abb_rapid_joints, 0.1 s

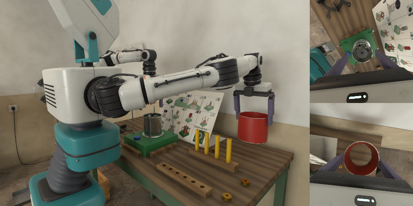R joints 103 37 -99 49 -84 85 12, 653 -368 165, 21 0 -98, 0 -100 0, 123. L joints 118 20 -96 100 116 -89 -27, 395 40 207, 0 0 -100, 97 -25 0, 108. Torso joints 320. Base. Camera -178 -694 398, 62 76 -18, 77 -64 -3
T_ROB_R: MoveAbsJ [103.4,36.6,-98.9,49.1,-83.9,84.6,12.0], vmax, fine, tool0;
T_ROB_R: g_MoveTo 123.2;
T_ROB_L: MoveAbsJ [117.6,20.4,-96.3,100.0,116.0,-89.1,-26.7], vmax, fine, tool0;
T_ROB_L: g_MoveTo 107.5;
Set_torso [320.1];
Set_base [0.0,0.0,0.0];

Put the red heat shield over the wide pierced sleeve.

T_ROB_R: MoveAbsJ [108.2,34.1,-98.2,45.4,-83.2,90.3,10.9], vmax, fine, tool0;
T_ROB_R: g_MoveTo 113.3;
T_ROB_L: MoveAbsJ [120.7,26.0,-94.9,101.0,118.6,-93.4,-28.6], vmax, fine, tool0;
Set_base [-0.1,0.0,0.0];
